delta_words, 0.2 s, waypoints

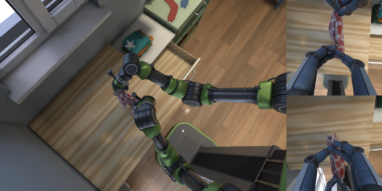R -94 898 298, -9 99 6, 64 1 77, 0, tips 0 -6 145, 12 6 146, -12 5 146. L -4 898 221, -35 91 24, 63 3 78, 0, tips 0 6 145, 12 -5 147, -12 -7 145. Base. Camera 1918, 3 96 28, 100 -3 0

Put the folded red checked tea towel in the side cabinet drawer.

R left 2 down 1 away 1 tipaway 0t500525484i500481490m500480489 L left 1 down 1 away 1t500475485i500521488m500518491 B500448500
